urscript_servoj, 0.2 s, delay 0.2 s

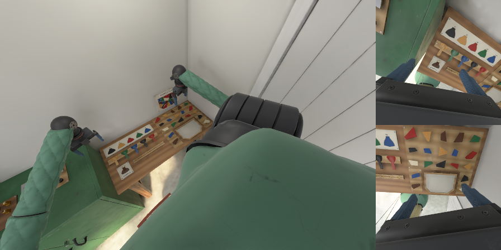R joints -7 48 16 113 52 -110 7, 546 -632 307, 0 0 -100, 0 -100 0, 110. L joints 44 15 -54 92 44 -106 55, 761 -38 263, 0 0 -100, 0 -100 0, 110. Torso joints 945. Base. Camera 101 -73 930, 34 -50 -80, -83 -56 0
servoj([-0.1205, 0.8371, 0.2875, 1.9667, 0.9047, -1.9182, 0.1174]) # right
rq_move(0) # right
servoj([0.7675, 0.2617, -0.9396, 1.5973, 0.7702, -1.8460, 0.9580]) # left
rq_move(0) # left
set_torso([0.945])
set_base([0.000, 0.000, 0.0000])

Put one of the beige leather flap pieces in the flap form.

servoj([-0.1228, 0.8367, 0.2907, 1.9636, 0.9058, -1.9150, 0.1132]) # right
servoj([0.7687, 0.2590, -0.9415, 1.5955, 0.7684, -1.8480, 0.9597]) # left
set_base([0.040, 0.055, -0.1854])
